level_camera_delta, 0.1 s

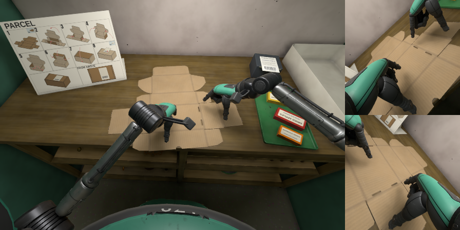R 170 492 386, -11 99 -8, -59 0 81, 72, tips 15 -12 123, 15 106 124, 6 44 75, -10 40 66, -21 39 60. L -8 491 302, 8 100 -1, -25 1 -97, 72, tips 15 12 123, 15 -106 124, 6 -44 75, -10 -40 66, -21 -39 60. Base. Head 3 50. Camera 541, 0 81 58, 100 0 0

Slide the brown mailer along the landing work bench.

R501521498500500500499t500500500i500500500m500500501r500500501l500500500 L500520499t500500500i500500500m500500501r500500500l500500500 B500500500
